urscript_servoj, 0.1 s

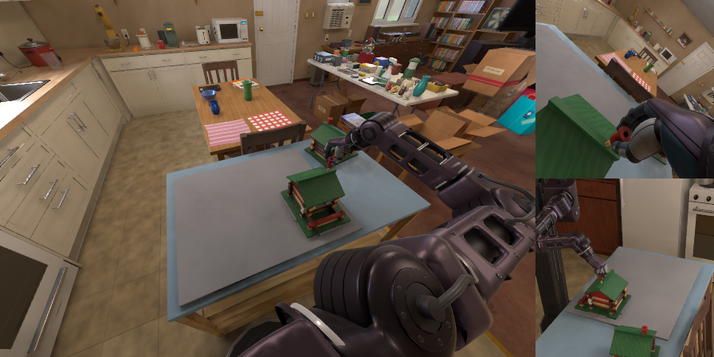R joints 113 116 -104 107 75 -64 13, 319 -539 1042, 0 0 -100, 94 -34 0, 13, tips 13 27 104, 20 53 105, 5 53 105, -9 36 47, -18 35 43. Torso joints 718. Base. Head -42 45. Camera 110 -58 1441, 52 -47 -71, -67 -75 0
servoj([1.9777, 2.0220, -1.8125, 1.8742, 1.3012, -1.1090, 0.2296])
rq_move(214)
set_thumb([0.013, 0.027, 0.104])
set_index([0.020, 0.053, 0.105])
set_middle([0.005, 0.053, 0.105])
set_ring([-0.009, 0.036, 0.047])
set_little([-0.018, 0.035, 0.043])
set_torso([0.718])
set_base([0.000, 0.000, 0.0000])
set_head([-0.7288, 0.7915])

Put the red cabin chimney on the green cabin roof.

servoj([1.9783, 2.0160, -1.8131, 1.8692, 1.3017, -1.1086, 0.2307])
rq_move(255)
set_thumb([0.014, 0.039, 0.101])
set_index([0.019, 0.047, 0.103])
set_middle([0.005, 0.048, 0.103])
set_ring([-0.009, 0.035, 0.047])
set_head([-0.7306, 0.7912])
